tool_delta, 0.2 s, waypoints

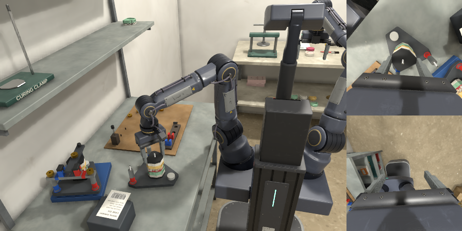R 633 487 1247, 0 100 0, 96 0 -27, 110. L -127 683 809, 0 100 0, -87 0 -50, 67. Base. Camera 799, -4 53 85, 100 7 0

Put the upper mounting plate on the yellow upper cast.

R500500500 L500500502500500501496 B500500499
